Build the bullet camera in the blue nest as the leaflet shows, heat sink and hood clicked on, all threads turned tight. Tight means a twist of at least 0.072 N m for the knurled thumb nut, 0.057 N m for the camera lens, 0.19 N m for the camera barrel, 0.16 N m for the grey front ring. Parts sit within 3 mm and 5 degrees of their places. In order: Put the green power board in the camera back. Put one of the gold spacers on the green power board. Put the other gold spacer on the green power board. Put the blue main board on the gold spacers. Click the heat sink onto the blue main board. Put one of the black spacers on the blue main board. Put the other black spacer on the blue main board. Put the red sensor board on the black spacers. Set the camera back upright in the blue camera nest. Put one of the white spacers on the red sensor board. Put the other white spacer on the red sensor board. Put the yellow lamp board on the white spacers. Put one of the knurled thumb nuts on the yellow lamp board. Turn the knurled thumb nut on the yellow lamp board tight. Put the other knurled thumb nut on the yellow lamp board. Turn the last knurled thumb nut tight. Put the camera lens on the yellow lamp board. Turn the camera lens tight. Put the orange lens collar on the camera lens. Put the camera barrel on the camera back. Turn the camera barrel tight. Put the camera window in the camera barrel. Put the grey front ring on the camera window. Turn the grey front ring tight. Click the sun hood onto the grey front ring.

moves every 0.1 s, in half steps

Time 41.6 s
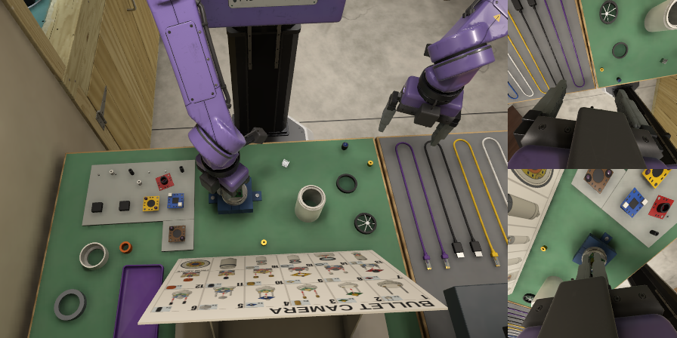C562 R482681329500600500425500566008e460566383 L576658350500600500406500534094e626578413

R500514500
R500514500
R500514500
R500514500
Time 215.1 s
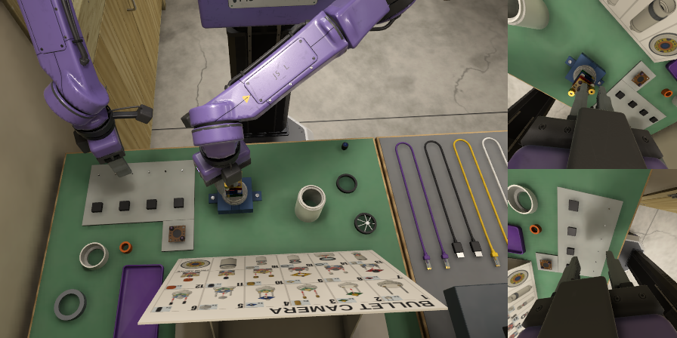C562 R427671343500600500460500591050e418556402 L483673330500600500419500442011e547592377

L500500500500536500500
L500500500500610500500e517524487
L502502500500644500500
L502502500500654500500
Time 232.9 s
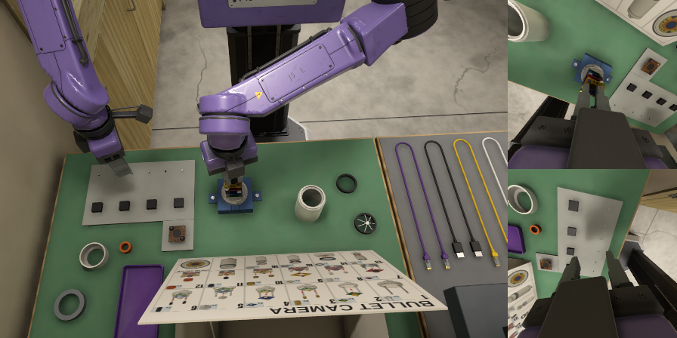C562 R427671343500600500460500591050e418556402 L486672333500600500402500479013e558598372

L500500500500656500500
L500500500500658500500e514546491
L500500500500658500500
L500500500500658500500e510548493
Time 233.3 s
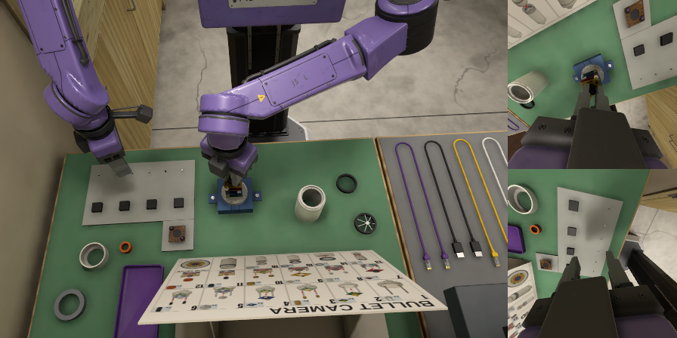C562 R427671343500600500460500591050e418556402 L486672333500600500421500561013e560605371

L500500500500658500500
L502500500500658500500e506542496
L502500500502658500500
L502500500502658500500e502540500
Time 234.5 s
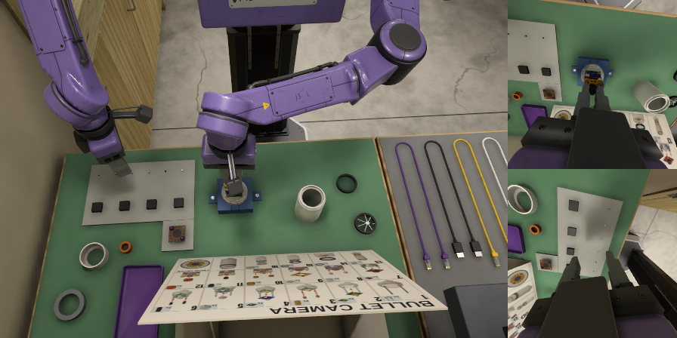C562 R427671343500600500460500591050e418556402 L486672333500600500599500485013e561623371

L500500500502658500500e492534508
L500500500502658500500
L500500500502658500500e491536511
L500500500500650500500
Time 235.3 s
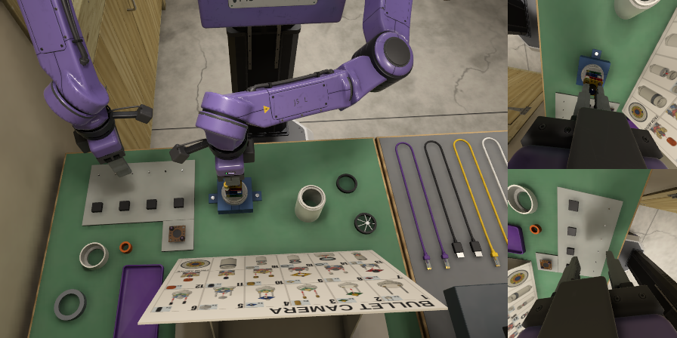C562 R427671343500600500460500591050e418556402 L486672333501600500506500400013e558631373

hold
hold
L500500500500452500510e504496500
L500498500500402500500
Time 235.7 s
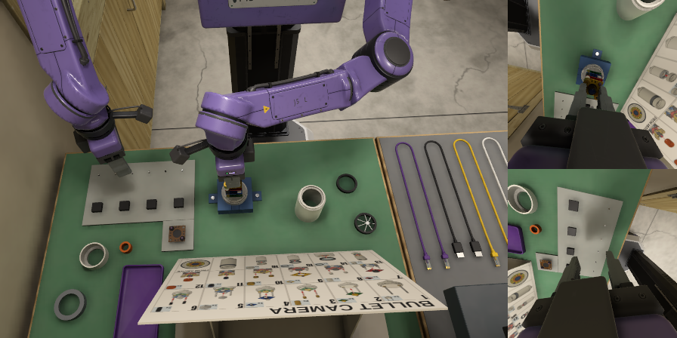C562 R427671343500600500460500591050e418556402 L486672333501600500509500400024e558630373

L502498500498362500500e510478493
L502498500498348500500
L500500502498344500500e510472493
L500500500500342500500e506470494
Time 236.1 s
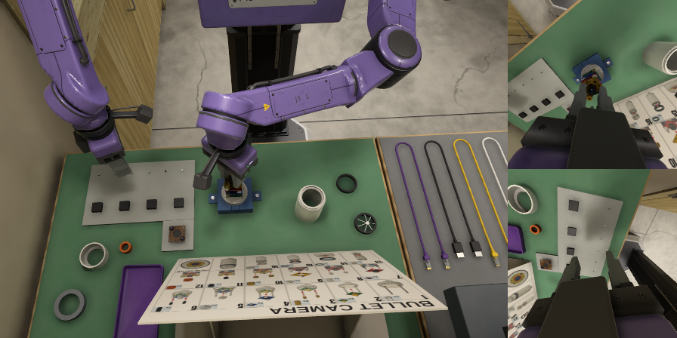C562 R427671343500600500460500591050e418556402 L486672333501600500577499437023e560626372

L500500500500342500500
L500498500500342500500e506470496
L500498500500342500500
L500500500500342500500e502466496
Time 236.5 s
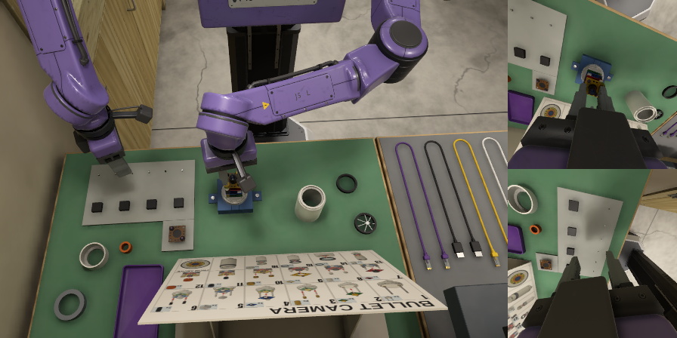C562 R427671343500600500460500591050e418556402 L486672333500600500595499530023e561621371

L502500500498342500500e504466496
L502500500498342500500
L500500500500342500500e500462498
L500498500500340500500e498464500
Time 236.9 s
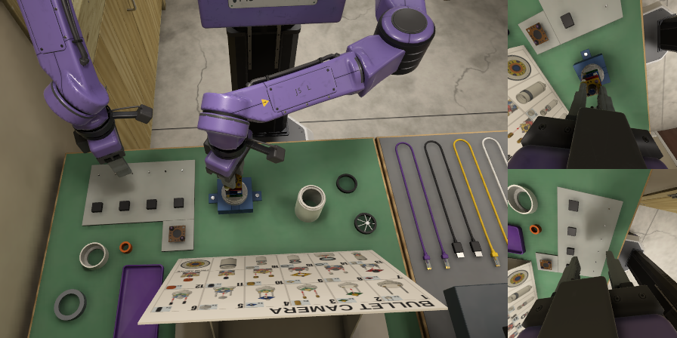C562 R427671343500600500460500591050e418556402 L486672333500600500537500593023e561615370

L500498500500340500500
L500498500500342500500e498462502
L500500500500342500500
L500500500500342500500e494462504
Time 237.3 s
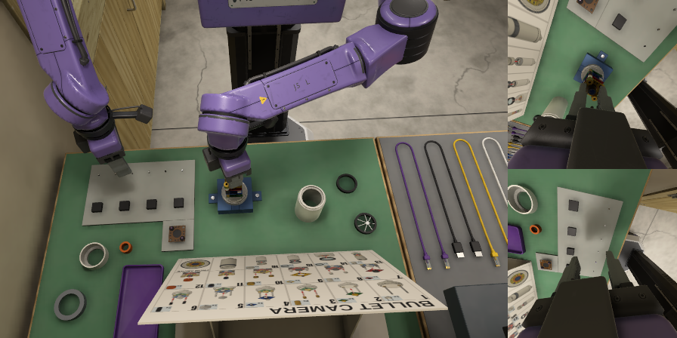C562 R427671343500600500460500591050e418556402 L486672333500600500452500588023e561609371

L500500500500342500500
L500498500500342500500e492464506
L500498500500342500500
L500498502500342500500e490462509
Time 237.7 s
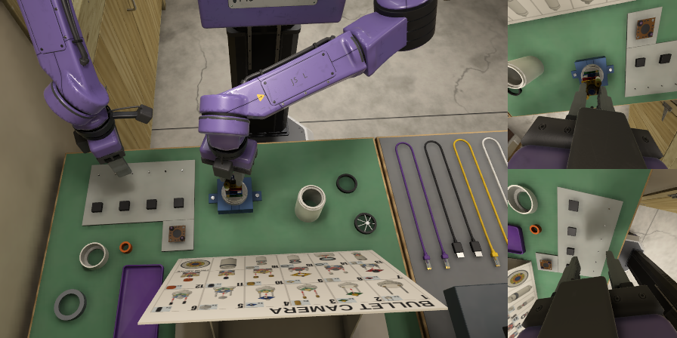C562 R427671343500600500460500591050e418556402 L486672333500600500402500519023e559602372

L502500500500342500500
L502500500500358500487e484464509
L502500500500440500500
L500500500500534500500e506510498
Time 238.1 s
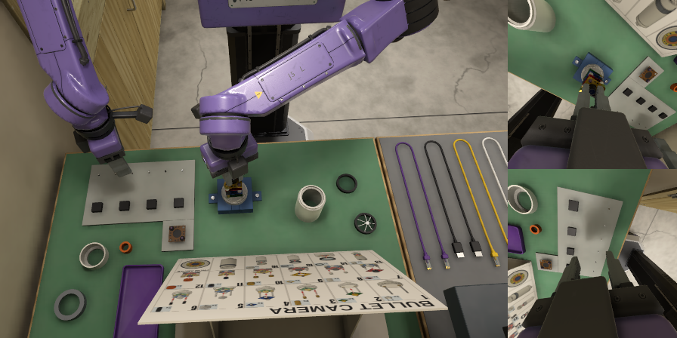C562 R427671343500600500460500591050e418556402 L486672333500600500410500457014e557596373

L500500500500610500500e514532491
L500500500500644500500
L500500500500656500496e513548489
L500500500500658500500
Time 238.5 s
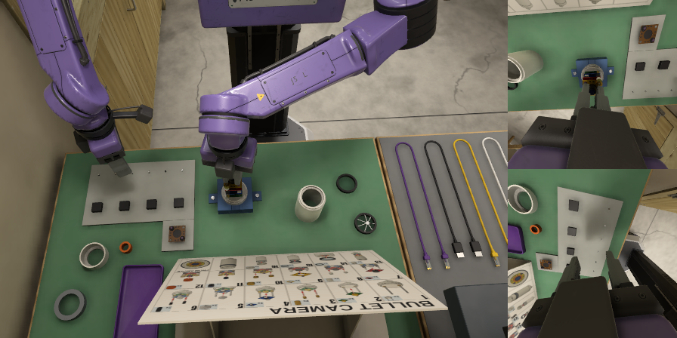C562 R427671343500600500460500591050e418556402 L486672333501600500405500532013e559601372

L500500500500658500500e514546493
L500500500500658500500
L500502500500658500500e508544496
L500502500500658500500
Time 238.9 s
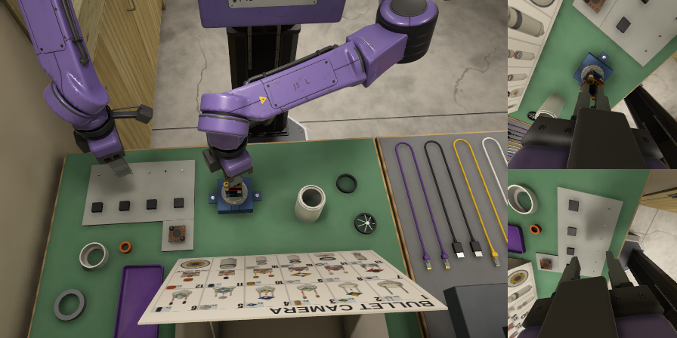C562 R427671343500600500460500591050e418556402 L486672333500600500454500589013e561608371

L500502500502658500500e504542498
L500500500502658500500
L500500500502658500500e502544502
L500500500500658500500
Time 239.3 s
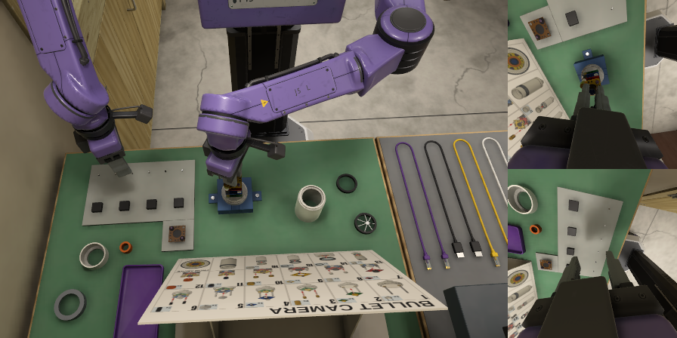C562 R427671343500600500460500591050e418557402 L486672333501600501549499587013e561614371

L500502500500658500500e502542504
L502502500500658502500
L500502500500658500500e496538504
L500500500500658500500
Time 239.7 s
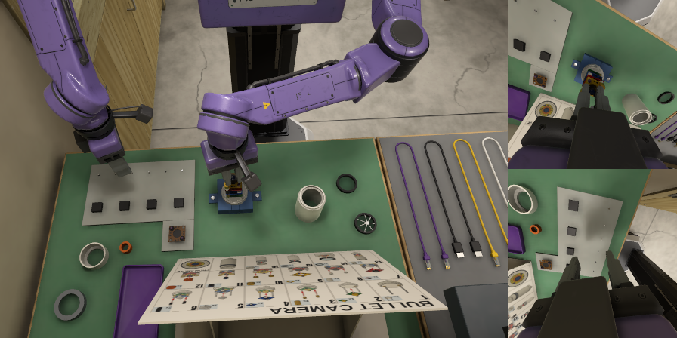C562 R427671343500600500460500591050e418556402 L486672333500600500598500518013e561620371

L500500500500658500500e494538506
L500500500500658500500
L500502500500658500500e492538508
L500502500500658500500
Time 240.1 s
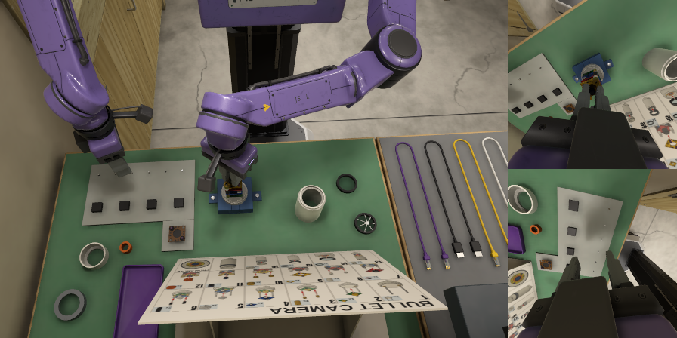C562 R427671343500600500460500591050e418556402 L486672333501600500583500444013e560626372

L500502500500658500500e490534509
L500500500500650500500
L500500500502610500500
Le494512504
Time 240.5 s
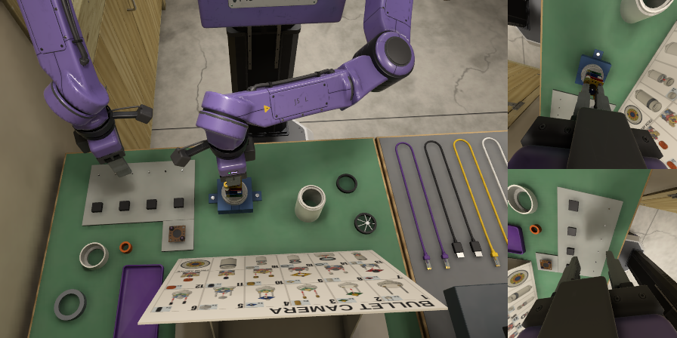C562 R427671343500600500460500591050e418556402 L486672333501600500516500401013e559630373

L500500500500524500500
hold
hold
hold
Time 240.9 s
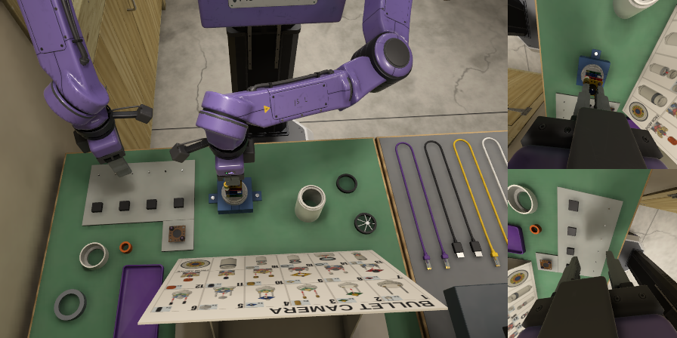C562 R427671343500600500460500591050e418556402 L486672333501600500505500400013e558631373

L500500500500452500510
L500498500500402500500e506484496
L500498500500362500500
L500500500500348500500e508474494
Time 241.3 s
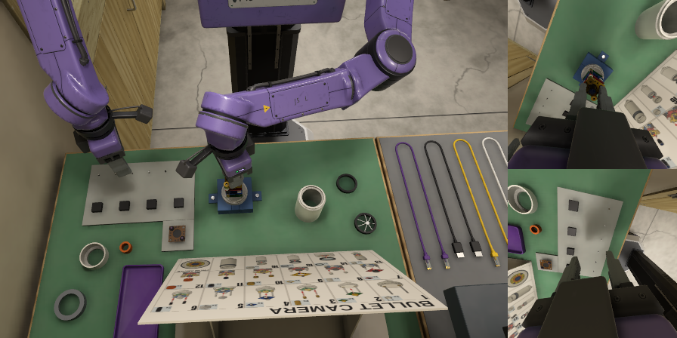C562 R427671343500600500460500591050e418556402 L486672333501600500553500415023e559629373

L502498500500344500500
L500500500500342500500e508468494
L500498500498342500500e506470494
L500500500498342500500
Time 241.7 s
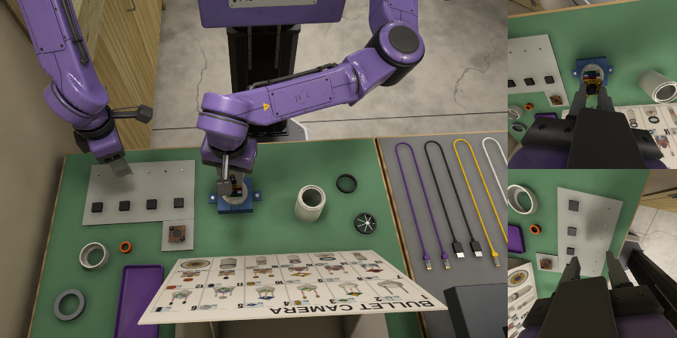C562 R427671343500600500460500591050e418556402 L486672333500600500599500487023e560624371

L500500502500342500500e508466496
L502500500500342500500e504468496
L502498500500342500500
L500500500500342500500e502464498
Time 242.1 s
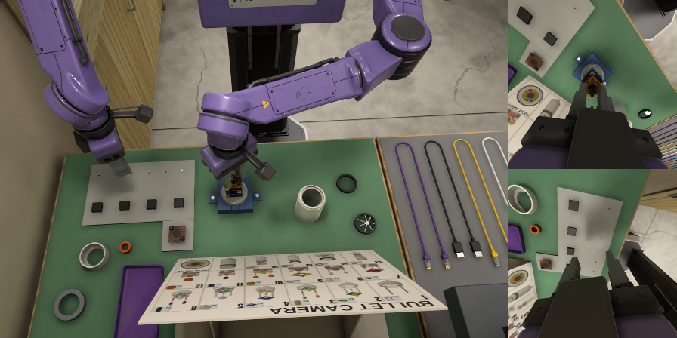C562 R427671343500600500460500591050e418556402 L486672333500600500573500568023e561618371

L500498500500342500500e500462498
L500500500500340500500
L500498500500340500500e498464500
L500500500500342500500
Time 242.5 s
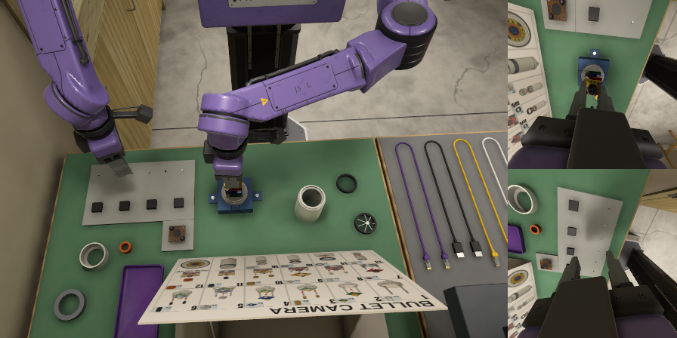C562 R427671343500600500460500591050e418556402 L486672333500600500505500600023e561612370

L500500500500342500500e494464502
L500500500500342500500
L502498500500342500500e494462504
L502498500500342500500
